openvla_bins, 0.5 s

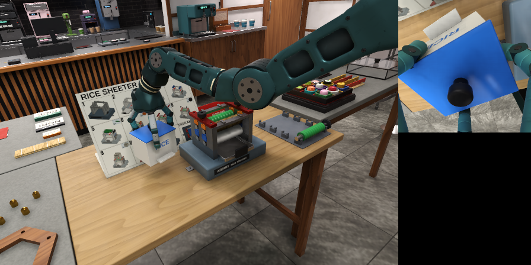R -140 8 758, 8 87 49, 96 6 -26, 96, tips 0 -60 152, 46 26 153, -49 28 153. Base. Camera 1311, -7 -87 -48

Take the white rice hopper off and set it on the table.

129 174 146 127 120 122 141 128 128 128 127 129 128 128 129 128 128 128 128
